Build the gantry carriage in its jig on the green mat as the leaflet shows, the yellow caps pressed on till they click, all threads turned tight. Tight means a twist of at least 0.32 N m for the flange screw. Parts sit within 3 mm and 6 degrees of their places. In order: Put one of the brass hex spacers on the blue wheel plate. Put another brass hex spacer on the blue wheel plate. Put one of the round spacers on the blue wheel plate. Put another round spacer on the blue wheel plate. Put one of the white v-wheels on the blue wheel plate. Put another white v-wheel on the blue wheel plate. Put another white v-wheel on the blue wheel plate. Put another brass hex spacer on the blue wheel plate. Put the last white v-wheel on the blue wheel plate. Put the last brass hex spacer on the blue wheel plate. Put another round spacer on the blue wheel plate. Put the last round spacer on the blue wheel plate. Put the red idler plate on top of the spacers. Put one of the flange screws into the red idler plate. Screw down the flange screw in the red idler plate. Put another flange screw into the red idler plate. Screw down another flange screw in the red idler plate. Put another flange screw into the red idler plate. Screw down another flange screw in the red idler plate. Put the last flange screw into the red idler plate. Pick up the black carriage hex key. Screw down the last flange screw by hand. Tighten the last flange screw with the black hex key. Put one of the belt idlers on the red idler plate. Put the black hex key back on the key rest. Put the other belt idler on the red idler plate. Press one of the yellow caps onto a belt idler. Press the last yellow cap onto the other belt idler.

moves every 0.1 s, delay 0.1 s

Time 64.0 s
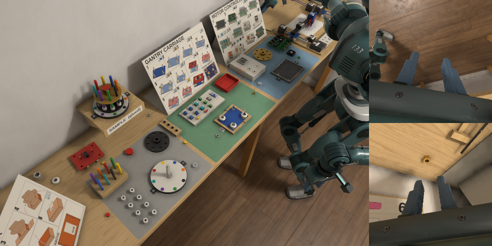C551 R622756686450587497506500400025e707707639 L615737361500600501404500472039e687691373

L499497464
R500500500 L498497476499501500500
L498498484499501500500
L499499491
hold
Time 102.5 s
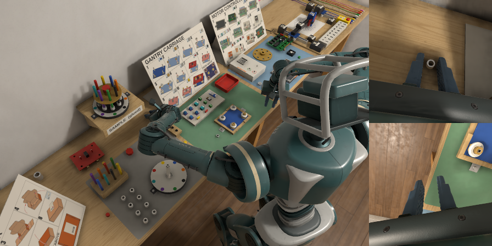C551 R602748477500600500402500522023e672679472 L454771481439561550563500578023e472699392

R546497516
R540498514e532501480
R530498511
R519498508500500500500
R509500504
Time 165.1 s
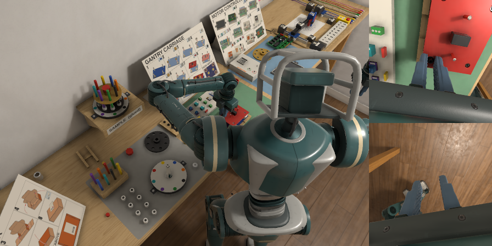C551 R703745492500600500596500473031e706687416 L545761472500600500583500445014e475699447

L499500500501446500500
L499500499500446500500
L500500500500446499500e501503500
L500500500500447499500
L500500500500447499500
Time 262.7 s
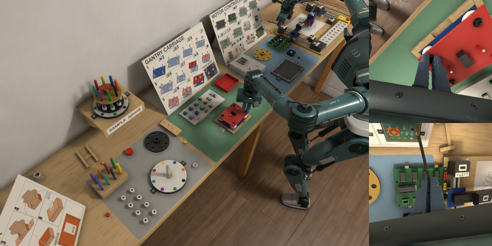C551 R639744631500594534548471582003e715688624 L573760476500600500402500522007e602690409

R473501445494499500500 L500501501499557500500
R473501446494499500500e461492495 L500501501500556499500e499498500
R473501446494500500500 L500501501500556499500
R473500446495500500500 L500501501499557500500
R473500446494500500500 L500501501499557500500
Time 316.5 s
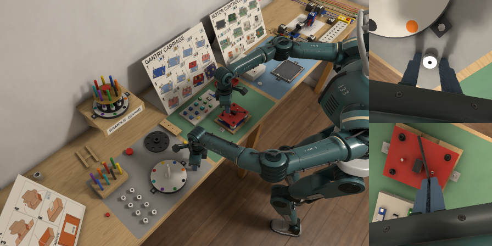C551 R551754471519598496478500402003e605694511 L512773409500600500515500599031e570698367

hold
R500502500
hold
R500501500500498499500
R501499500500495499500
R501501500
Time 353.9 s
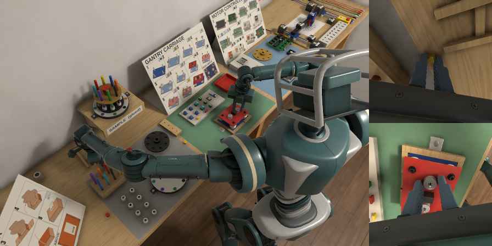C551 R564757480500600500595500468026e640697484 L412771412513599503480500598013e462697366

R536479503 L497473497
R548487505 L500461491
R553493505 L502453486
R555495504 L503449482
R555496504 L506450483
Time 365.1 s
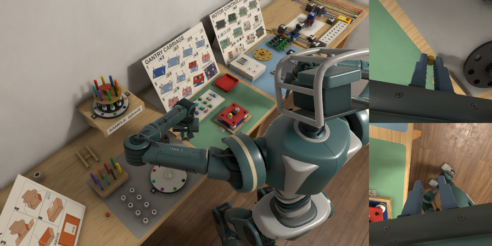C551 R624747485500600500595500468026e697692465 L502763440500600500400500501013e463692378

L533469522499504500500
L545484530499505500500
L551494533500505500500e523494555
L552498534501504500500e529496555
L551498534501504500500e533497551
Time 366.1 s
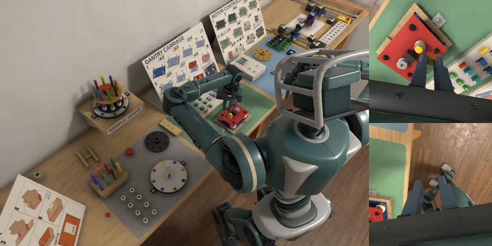C551 R624747485500600500595500468026e697692465 L554750475500600500402500519013e497686428

L532500522
L520499514501502499500
L509500507
hold
hold
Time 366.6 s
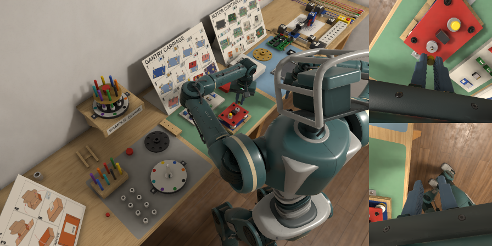C551 R624747485500600500595500468026e697692465 L564750482500600500403500522013e507687434

hold
L498506495e499498500
L498511492
L498510495
L499508498
L500506500
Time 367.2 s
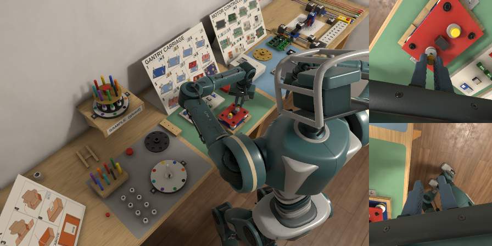C551 R624747485500600500595500468026e697692465 L564754479500600500402500522013e506688434

L500505500
L500504500
L500503500
L500502500
hold
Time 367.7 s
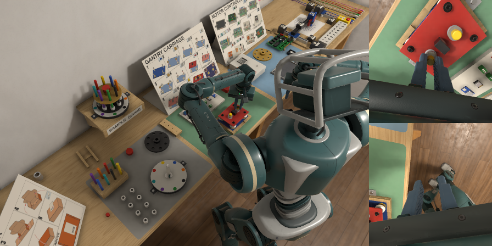C551 R624747485500600500595500468026e697692465 L564756479500600500402500522013e506689434

hold
L500504500
L500509500
L500511500
L500513500
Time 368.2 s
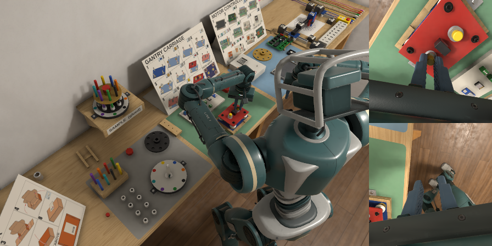C551 R624747485500600500595500468026e697692465 L564758479500600500402500522013e506690434

L500514500
hold
hold
hold
L500504499
L500498499
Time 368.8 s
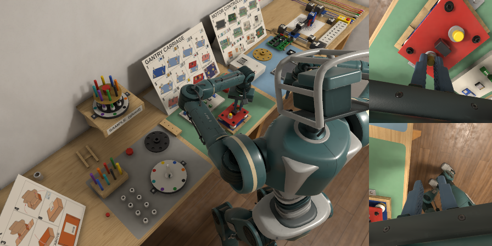C551 R625747485500600500595500468026e697692465 L564758479500600501402500522013e506691434

L500496500
L500496500
hold
hold
L500499500
L500501500500500501510
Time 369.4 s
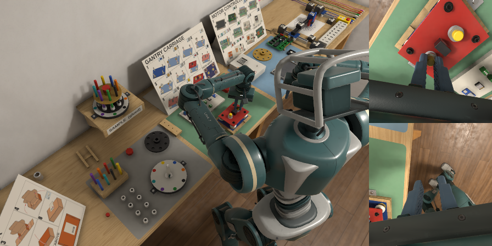C551 R624747485500600500595500468026e697692465 L564758479501600500402500522013e506691434

L500501500500500501507
hold
hold
L500498499500500500520
L500489496
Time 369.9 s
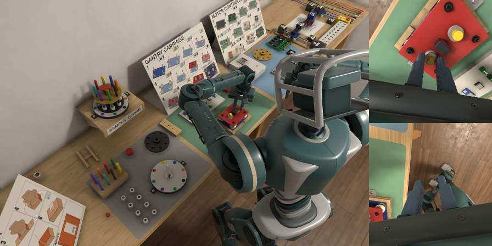C551 R624747485500600500595500468026e697692465 L564758479500600500402500522020e506691434

L498478491
L494476475e483482490
L490478461
R500500500 L489479454
L490480453
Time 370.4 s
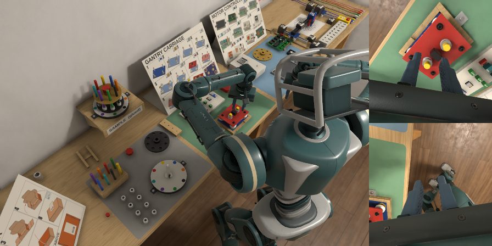C551 R624747485500600500595500468026e697692465 L561748469500600501402499522036e499684429

L490481456
L491482460
L493487469
L495491479
L498496489
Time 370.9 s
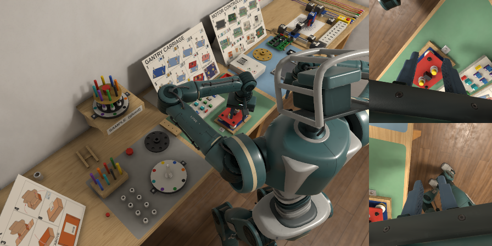C551 R625747485500600500595500468026e697692465 L556738447500600501402499522040e487678420

hold
hold
hold
hold
hold
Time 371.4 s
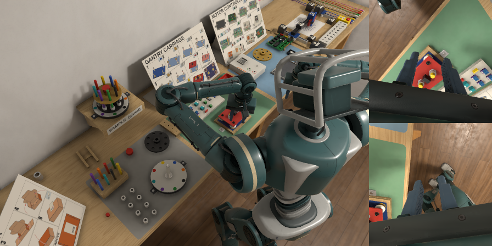C551 R625747485500600500595500468026e697692465 L556737444499600500402499522040e486677418

hold
hold
hold
hold
hold
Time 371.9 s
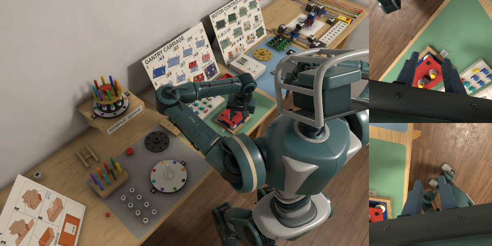C551 R625747485500600500595500468026e697692465 L556737444499600500402499522040e486677418

done
